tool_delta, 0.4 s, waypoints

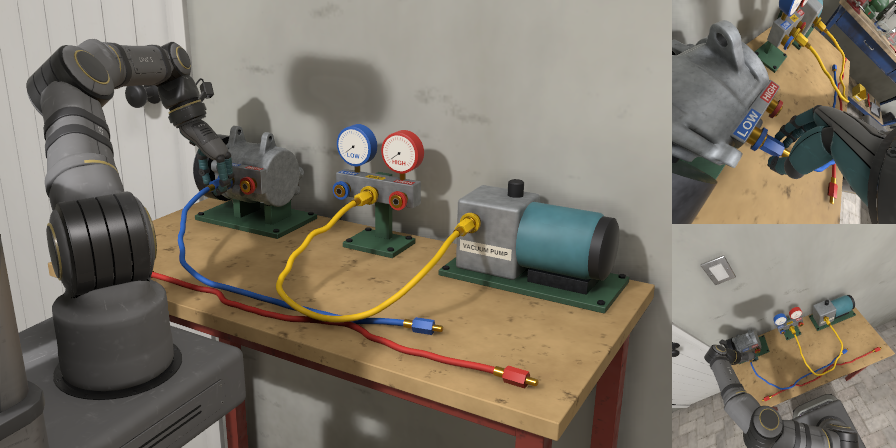R -224 412 1339, -10 96 26, 71 25 -65, 22, tips 11 22 103, 19 57 106, 4 57 106. Base. Camera 513, -1 35 94, 100 2 0

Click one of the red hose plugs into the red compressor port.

R502500498500501499508t502496501i499504500m500504500 B500500500
